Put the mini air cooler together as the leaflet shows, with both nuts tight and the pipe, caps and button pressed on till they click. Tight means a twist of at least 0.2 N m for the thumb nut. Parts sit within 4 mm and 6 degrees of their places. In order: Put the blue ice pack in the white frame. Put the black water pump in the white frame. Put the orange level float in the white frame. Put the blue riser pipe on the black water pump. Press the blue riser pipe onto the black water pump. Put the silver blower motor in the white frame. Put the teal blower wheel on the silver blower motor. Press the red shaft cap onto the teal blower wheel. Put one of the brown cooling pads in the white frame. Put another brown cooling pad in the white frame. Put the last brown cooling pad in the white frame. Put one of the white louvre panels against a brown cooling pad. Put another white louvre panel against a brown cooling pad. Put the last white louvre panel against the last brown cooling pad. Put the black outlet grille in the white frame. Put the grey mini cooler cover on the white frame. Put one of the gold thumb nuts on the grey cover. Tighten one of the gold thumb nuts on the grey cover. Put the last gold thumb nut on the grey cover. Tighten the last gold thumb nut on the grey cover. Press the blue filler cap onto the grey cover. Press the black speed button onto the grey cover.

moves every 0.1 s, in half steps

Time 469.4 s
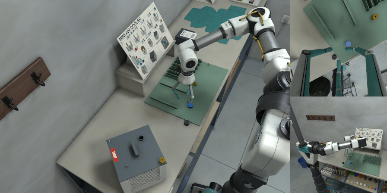C551 R543772465500600499600500496051t500468700i528516699m472516700e621666484

R566546640503474501500
R564544641503476501500
R563542639503476501500
R563542639502476499500
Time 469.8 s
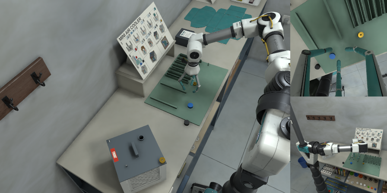C551 R554780490500600500599500510051t500468700i528516699m472516700e635672483

R560540629502476499500
R553538617502478499500
R542536593503482501500
R532536571503486501500
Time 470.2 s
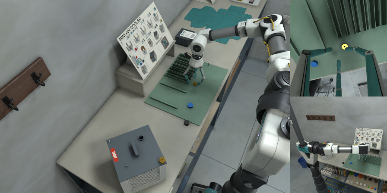C551 R563787509500600499597500522051t500468700i528516699m472516700e638675482

R521538543e486510503
R513540523e480506504
R505530509501498502500
hold
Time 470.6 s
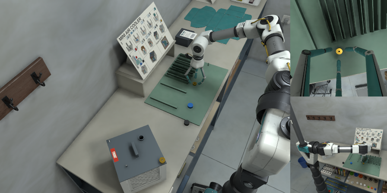C551 R565794514500600500597500525051t500468700i528516699m472516700e636676482

R501504497
hold
hold
hold
R501496497
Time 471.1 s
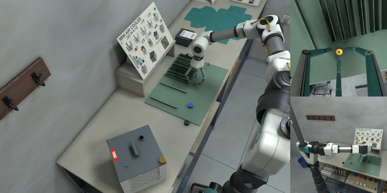C551 R565795514499600500597501525051t500468700i528516699m472516700e636676482

hold
hold
hold
R501494497
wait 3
R503506496t500503500i498499500m502498500
